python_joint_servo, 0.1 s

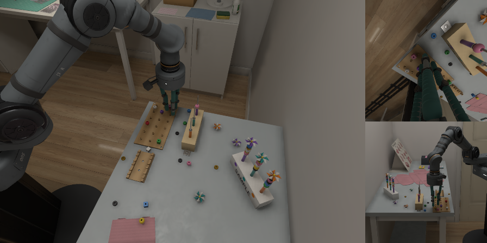R joints 2 -30 46 85 -15 57 -53, 598 190 41, -1 0 -100, 91 -42 -1, 26. Torso joints 692. Base. Camera 536 -385 647, 12 63 -77, 99 -17 1
arm.servo_j([0.042, -0.517, 0.806, 1.485, -0.262, 0.999, -0.932])
arm.gripper.move(0.026)
torso.move(0.692)
base.move(0.000, 0.000, 0.000)

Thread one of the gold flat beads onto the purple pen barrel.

arm.servo_j([0.043, -0.521, 0.840, 1.471, -0.255, 0.975, -1.000])
